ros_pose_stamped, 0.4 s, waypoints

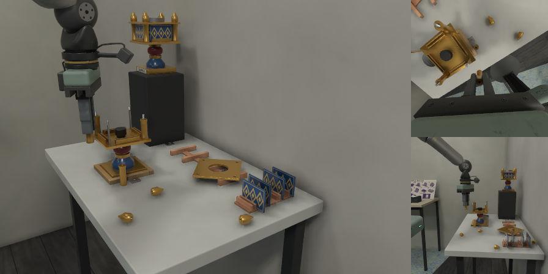R 437 131 139, 0 0 -100, -49 -87 0, 14. Base. Camera 230 -583 357, 55 77 -32, 82 -57 1
pose: {position: {x: 0.4374, y: 0.1307, z: 0.1387}, orientation: {x: 0.967, y: -0.255, z: 0.002, w: 0.001}}
gripper: {position: 0.0145}
base: {forward: 0.0000, left: 0.0000, turn_left: 0.000}

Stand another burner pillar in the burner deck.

pose: {position: {x: 0.4735, y: 0.1325, z: 0.1931}, orientation: {x: 0.990, y: -0.144, z: 0.004, w: 0.000}}
gripper: {position: 0.0000}
base: {forward: -0.0002, left: 0.0000, turn_left: 0.000}
